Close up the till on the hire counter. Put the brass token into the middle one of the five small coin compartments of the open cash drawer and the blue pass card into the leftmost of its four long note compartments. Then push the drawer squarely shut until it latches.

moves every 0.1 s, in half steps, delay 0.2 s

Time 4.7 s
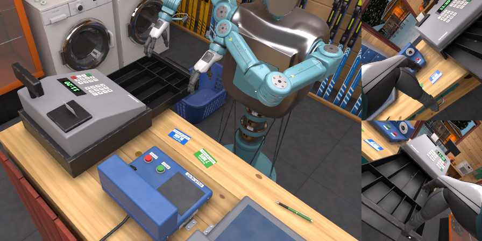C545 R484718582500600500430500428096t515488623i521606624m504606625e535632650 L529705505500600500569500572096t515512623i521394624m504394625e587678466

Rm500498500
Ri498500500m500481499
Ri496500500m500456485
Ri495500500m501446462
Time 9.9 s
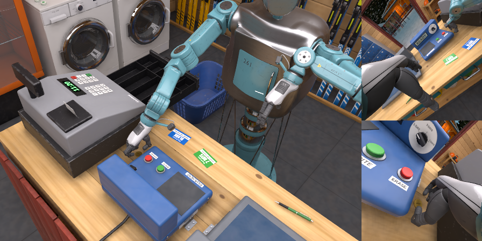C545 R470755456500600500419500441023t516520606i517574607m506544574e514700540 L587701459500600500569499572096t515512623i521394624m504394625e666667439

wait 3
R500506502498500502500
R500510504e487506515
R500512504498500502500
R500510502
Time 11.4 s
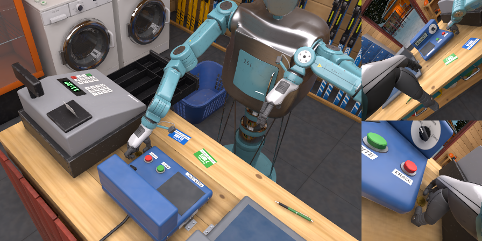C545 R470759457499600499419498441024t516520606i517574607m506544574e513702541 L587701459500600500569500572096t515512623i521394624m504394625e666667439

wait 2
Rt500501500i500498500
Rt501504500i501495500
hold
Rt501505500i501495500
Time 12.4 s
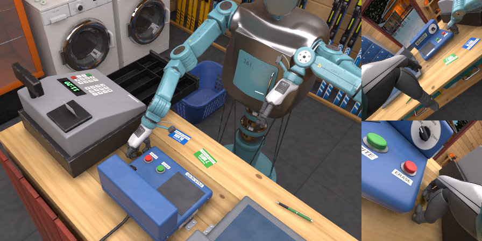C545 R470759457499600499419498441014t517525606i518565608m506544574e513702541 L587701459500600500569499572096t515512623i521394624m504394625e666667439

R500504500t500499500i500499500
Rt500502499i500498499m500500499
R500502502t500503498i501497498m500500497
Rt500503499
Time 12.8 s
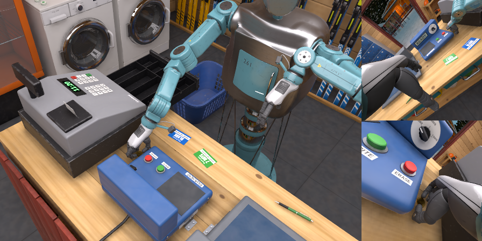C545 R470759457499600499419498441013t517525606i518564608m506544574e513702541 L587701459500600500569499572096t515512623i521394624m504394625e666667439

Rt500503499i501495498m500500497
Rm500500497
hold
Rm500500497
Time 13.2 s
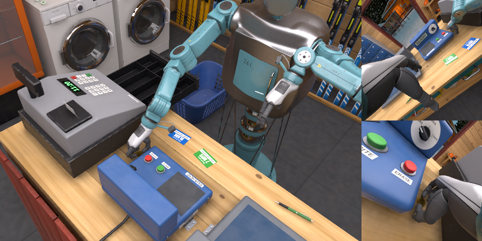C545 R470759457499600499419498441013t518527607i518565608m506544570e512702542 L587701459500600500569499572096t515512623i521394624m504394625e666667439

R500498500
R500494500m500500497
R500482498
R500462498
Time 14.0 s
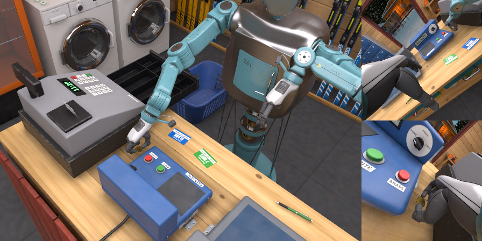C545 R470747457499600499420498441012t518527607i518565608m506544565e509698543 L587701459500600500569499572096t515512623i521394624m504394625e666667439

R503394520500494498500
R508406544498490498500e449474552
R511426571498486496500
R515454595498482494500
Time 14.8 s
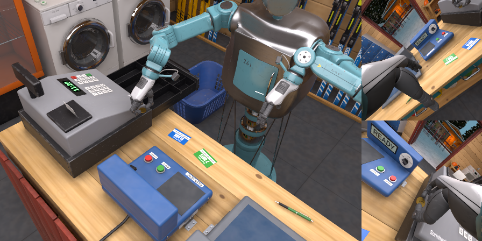C545 R475718483503600496432499427012t518527607i518565608m506544565e490694572 L587701459500600500569499572096t515512623i521394624m504394625e666667439

R521498613500480494500e484502617
R521498611500480494500e492494620
R521496611498480492500
R519496613498480492500
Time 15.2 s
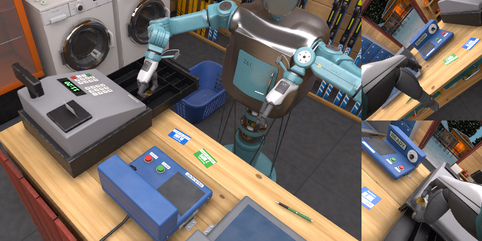C545 R479717506507600495443500418012t518527607i518565608m506544565e487696597 L587701459500600500569499572096t515512623i521394624m504394625e666667439

R519496613498478492500
R519496611498478492500
R519496611498480492500
R519496613498480494500
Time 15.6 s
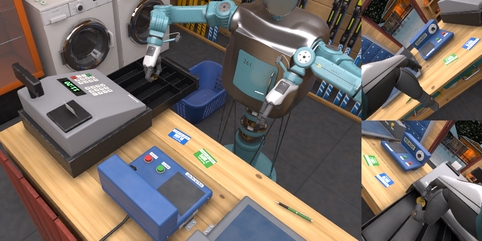C545 R484716530512599495457501410012t518527607i518565608m506544565e491690623 L587701459500600500569499572096t515512623i521394624m504394625e666667439

R519496613498478494500
R519498611498478494500e585392598
R517510605496482492500e587408574
R513536595496484494500e577438556
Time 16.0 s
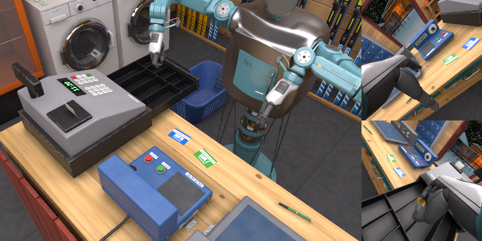C545 R489715553516599496471501404012t518527607i518565608m506544565e506670648 L587701459500600500569499572096t515512623i521394624m504394625e666667439

R510564579498488496500
R506584548500492496500
R503586522500496498500
R500570508
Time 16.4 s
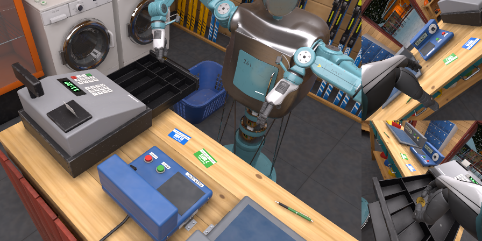C545 R491727569520598496480500402012t518527607i518565608m506544565e518662656 L587701459500600500569499572096t515512623i521394624m504394625e666667439

R500546502
R500520500
R500506500
hold
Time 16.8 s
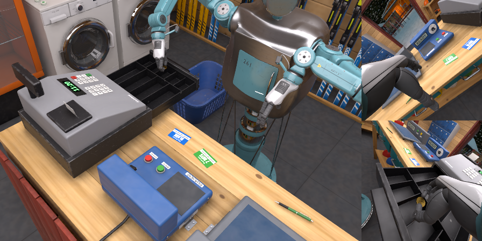C545 R492737570520598496481500402012t518527607i518565608m506544565e516664655 L587701459500600500569499572096t515512623i521394624m504394625e666667439

hold
R502514500
R504530502
R504536502
R502532500t499502499i501496499m500501499
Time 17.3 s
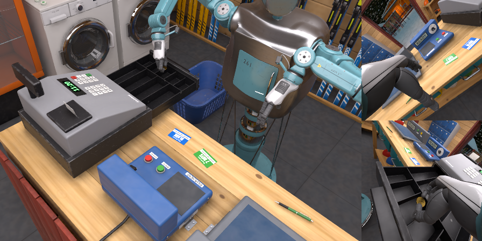C545 R492740570520598496481500402012t518527607i518565608m506544565e515664654 L587701459500600500569499572096t515512623i521394624m504394625e666667439

Rt499501500i500499500m500500499
R500506500t500499500i500501500m500499500
Rt500498500m500499501
Rt500497500i500502499
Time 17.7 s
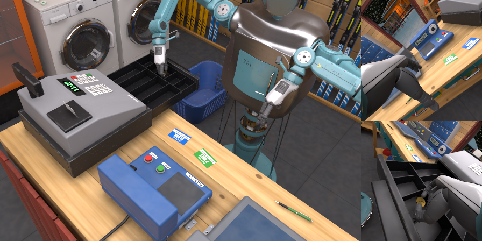C545 R492745571520598496481500402013t518527607i518565608m506544565e514666653 L587701459500600500569499572096t515512623i521394624m504394625e666667439

Rt499496500i499506500m500500504
Rt499498500i499505500m500500506
Rm500500506
R500498500t500500499m500500505
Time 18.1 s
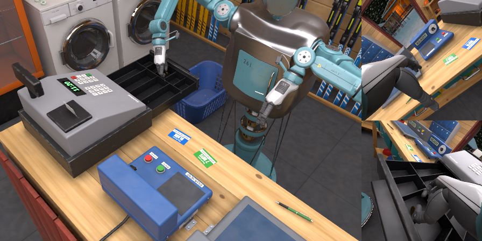C545 R492745571520598496481500402018t517523607i517569608m506543568e514666653 L587701459500600500569499572096t515512623i521394624m504394625e666667439

R500486500
R500472500
R500458500
R500450500
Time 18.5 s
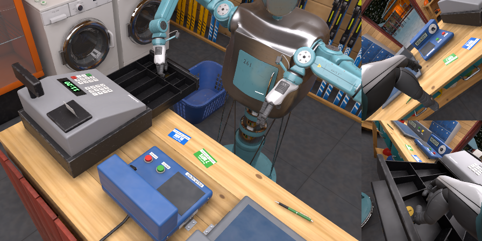C545 R492743571520598496480500402019t517523606i517571608m506543574e515665654 L587701459501600500569499572096t515512623i521394624m504394625e666667439

R500454500
R500464500
R500480500
hold
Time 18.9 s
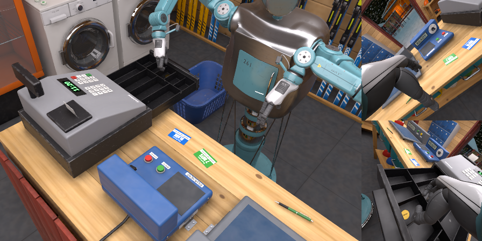C545 R492733571520598496480500402019t517523606i517571608m506543574e517662655 L587701459500600500569499572096t515512623i521394624m504394625e666667439

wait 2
Rt500500501i500501501m500500501
Rt501495509i499508510m499501512
Rt502483517i501521517m498511533
Rt500472515i503528513m498540546
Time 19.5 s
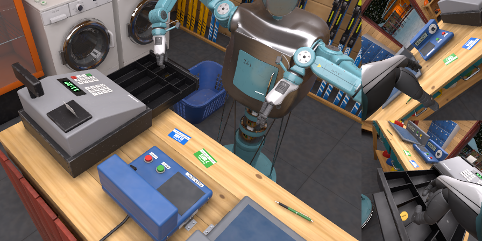C545 R492732571520598496480500402020t517523607i517572609m506543575e518662656 L587701459500600500569499572096t515512623i521394624m504394625e666667439

Rt499472507i504521505m499559536
Ri504509501m500542517
Rt498492499i502505499m500523501
Rm500511499
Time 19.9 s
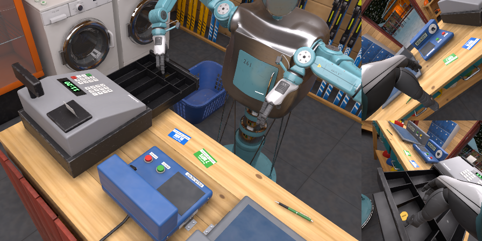C545 R492732571520598496480500402089t517492624i519602625m504590626e518662656 L587701459500600500569499572096t515512623i521394624m504394625e666667439

hold
hold
R505500480502502502500t499505501i500491501m500492500
R512498459504506504500t499511501i500485501m500488500
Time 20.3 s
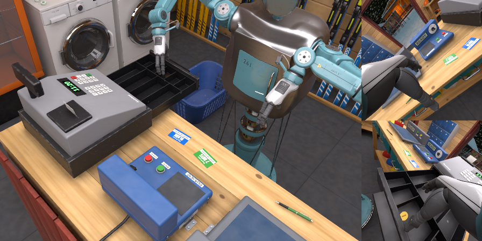C545 R492732571520598496480500402096t516488623i521605624m504606625e518662656 L587701459500600500569499572096t515512623i521394624m504394625e666667439

R519498433506512506500t500515501i500486501m500488500
R522498417506516508500t500513500i500488500m500488500
R524498407506518508500t500511500i500488500m500488500
R525498403508520508500t500512500i500489500m500488500
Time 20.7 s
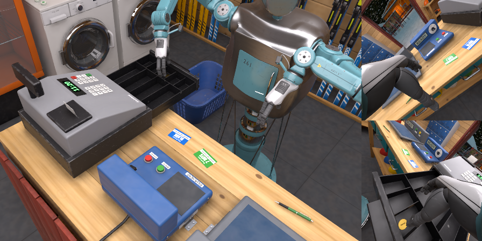C545 R495732560517599498475503403075t515501625i521590626m504593625e510666650 L587701459500600500569499572096t515512623i521394624m504394625e666667439

R523496401508520510500t500511500i500495500m500490500
R523496401505520512500t500504500i500496500m500495500e438618381
R525496401506520510500t500503500m500497500e448594363
R527496401508520510500t500501500m500499500
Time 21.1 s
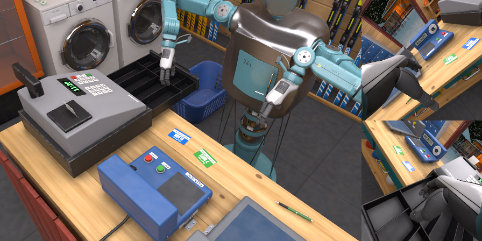C545 R499731543511599502464506407051t515514625i521578626m504580625e498685637 L587701459500600500569500572096t515512623i521394624m504394625e666667439

R527498401508518510500t500505499i500496499m500497499
R527498401508518510500t500500499i500499500m500499500
R527498403508518510500t500501500i500501500
R527498403508518510500
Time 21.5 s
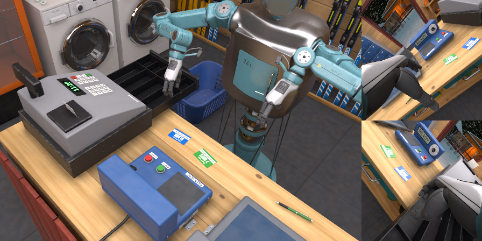C545 R504731519504600506449507414043t515518624i521575625m504576625e489703599 L587701459501600500569499572096t515512623i521394624m504394625e666667439

R527500403508516510500
R527506405508516510500
R524526411506516510500
R522548423504514508500
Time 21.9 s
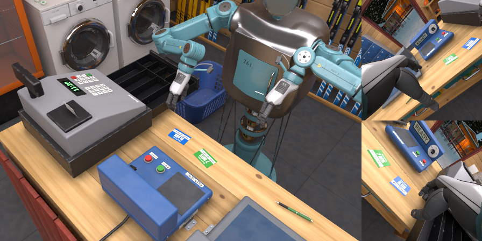C545 R509730499498599512437508422044t515518624i521576625m504576625e494705570 L587701459501600500569500572096t515512623i521394624m504394625e666667439

R514570449502510504500
R507582472500504502500e521528487
R502574490500500502500e512526505
R500554498e506520508
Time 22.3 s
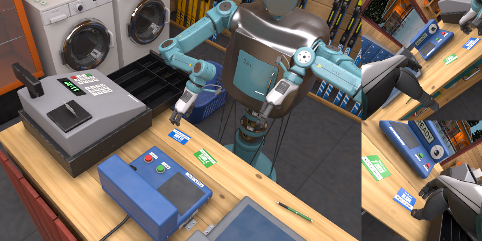C545 R513739486494599516430508429044t515518624i521576625m504576625e500707559 L587701459500600500569499572096t515512623i521394624m504394625e666667439

R500530500
R500510502
hold
hold
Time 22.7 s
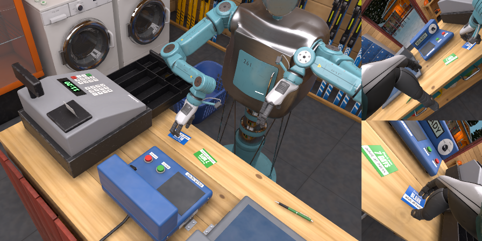C545 R513751484493598516430507429044t515518624i521576625m504576625e502711560 L587701459500600500569499572096t515512623i521394624m504394625e666667439

R500500500
R500506498
R500516498500502500500
R500518498
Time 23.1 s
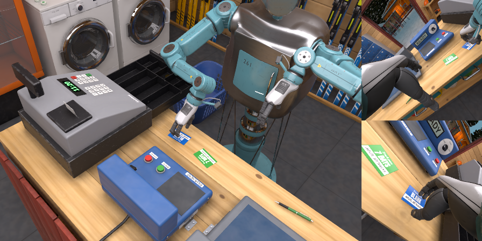C545 R513751484494599516430507429044t515518624i521576625m504576625e502712560 L587701459500600500569499572096t515512623i521394624m504394625e666667439

R500512498
hold
R502504500
R502504500500500498500i501501500
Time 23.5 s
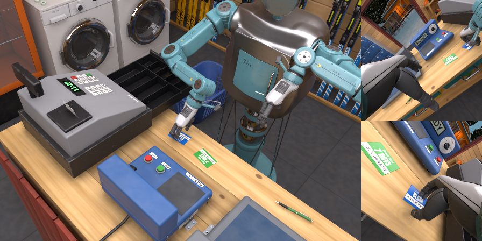C545 R513754484493599516429507430044t515518624i521576625m504576625e503713560 L587701459500600500569499572096t515512623i521394624m504394625e666667439

hold
hold
hold
R504504506i500501501
R511504513
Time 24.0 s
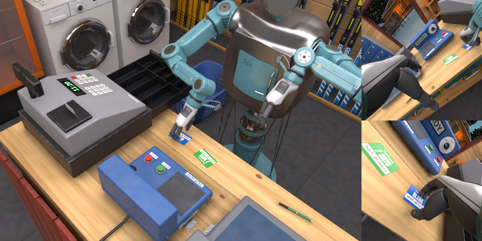C545 R513754484494599515429507430044t515518624i521576625m504576625e503713560 L587701459500600500569499572096t515512623i521394624m504394625e666667439

R521504523
R528504533
R536504542
R544504548i501498500
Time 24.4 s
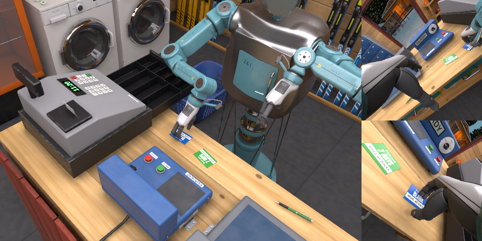C545 R516753487494599515429506430045t515518624i521578626m504576625e502714562 L587701459500600500569499572096t515512623i521394624m504394625e666667439

R544504546i501497500
R538504542e501508512
R528504533
R521504525
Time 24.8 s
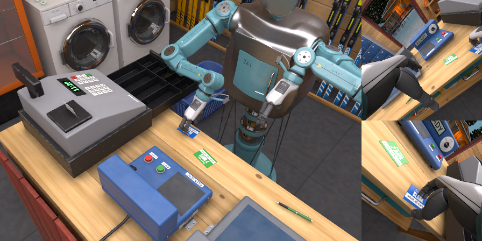C545 R524753496494599515429506429044t515518624i522577626m504576625e503717565 L587701459500600500569499572096t515512623i521394624m504394625e666667439

Ri499499499
hold
R502504502
hold
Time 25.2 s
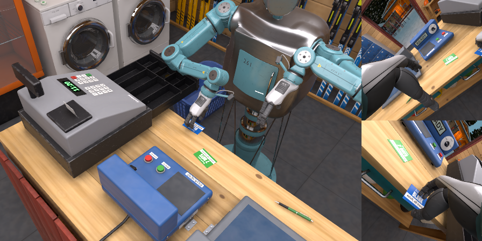C545 R528754500494599515429507430044t515518624i521576625m504576625e503718566 L587701459500600500569499572096t515512623i521394624m504394625e666667439

hold
R498502500
R496502498i500499501
R494502496i500500501
R496502496500500500500
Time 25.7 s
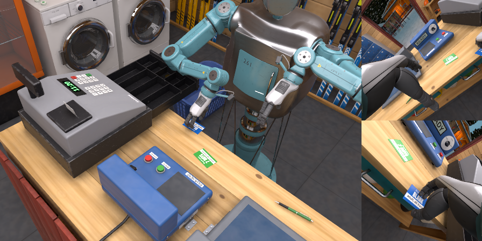C545 R528754500494599515429507430043t515518624i521575625m504576625e503718566 L587701459500600500569499572096t515512623i521394624m504394625e666667439

R498500498496500504500
R500496502488500507500i501503500
R502500506473498517500i501503500
R504508508461498524500i500501500
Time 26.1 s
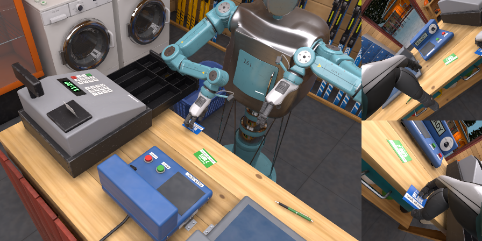C545 R527753499491599511429502429043t515518624i521575626m504576625e503718567 L587701459501600500569499572096t515512623i521394624m504394625e666667439

R502514506455498526500
R502516500453496526500e498520538
R502518496457496524500e503518530
R500516496463498520500t500503500i500497500m500497500e507518522
